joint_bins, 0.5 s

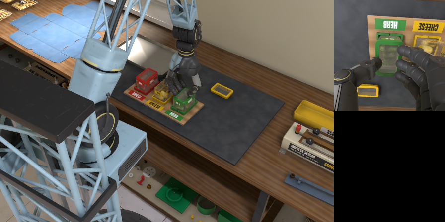R joints 11 31 9 126 -11 24 -77, 569 -30 112, -1 0 -100, 11 99 0, 27, tips 0 -27 175, 30 23 178, 0 23 177, -30 23 177. Torso joints 488. Base. Camera -444 -563 1119, 61 37 -70, 52 -86 0

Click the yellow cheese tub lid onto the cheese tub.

130 122 130 128 129 134 127 43 128 128 128 128 128 128 128 128 128 128 128 128 128 128 128 128
